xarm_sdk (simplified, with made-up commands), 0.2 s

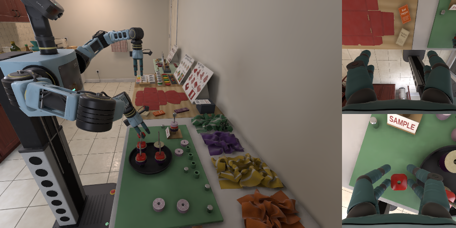R 422 -46 932, 39 15 -91, 35 -94 0, 32, tips 19 -24 131, 19 23 131, -19 27 132, -19 -27 132. L 402 305 1169, 0 0 -100, 0 -100 0, 112, tips 19 66 131, 19 -66 131, -19 -66 131, -19 66 131. Base. Camera 455 -787 1444, 13 87 -48, 99 -14 2
right.set_servo_cartesian([422.2, -45.7, 932.3, -179.8, -25.0, 20.5])
right.set_gripper_position(240)
right.move_thumb(18.6, -24.3, 131.3)
right.move_index(18.6, 23.4, 131.0)
right.move_middle(-18.6, 26.6, 131.7)
right.move_ring(-18.6, -26.6, 131.7)
left.set_servo_cartesian([402.0, 305.1, 1169.4, 179.9, 0.1, 0.0])
left.set_gripper_position(850)
left.move_thumb(18.6, 66.1, 131.0)
left.move_index(18.6, -66.1, 131.0)
left.move_middle(-18.6, -66.1, 131.0)
left.move_ring(-18.6, 66.1, 131.0)
base.move(0.0, 0.0, 0.0)

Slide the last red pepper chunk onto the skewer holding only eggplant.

right.set_servo_cartesian([439.3, -67.1, 984.9, -179.9, -24.9, 14.8])
right.set_gripper_position(241)
right.move_thumb(18.6, -24.2, 130.8)
right.move_index(18.6, 23.7, 131.0)
right.move_middle(-18.6, 19.6, 130.7)
right.move_ring(-18.6, -20.8, 130.6)
left.set_servo_cartesian([401.7, 305.0, 1169.5, 179.9, 0.1, 0.0])
base.move(-0.1, -0.2, 0.0)
